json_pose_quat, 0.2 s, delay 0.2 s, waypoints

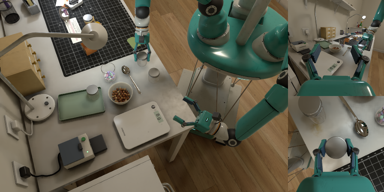R 267 -443 796, 52 20 -83, 36 -93 0, 52. L 538 -182 920, -14 -98 17, -99 14 1, 84. Camera 961 -189 1720, -46 -16 -87, -35 94 1
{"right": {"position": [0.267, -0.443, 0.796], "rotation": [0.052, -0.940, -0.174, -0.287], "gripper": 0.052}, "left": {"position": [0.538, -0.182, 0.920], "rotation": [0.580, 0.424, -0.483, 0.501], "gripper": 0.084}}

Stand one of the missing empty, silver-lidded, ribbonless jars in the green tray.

{"right": {"position": [0.274, -0.443, 0.821], "rotation": [0.050, -0.942, -0.170, -0.285], "gripper": 0.043}, "left": {"rotation": [0.582, 0.424, -0.481, 0.500]}}
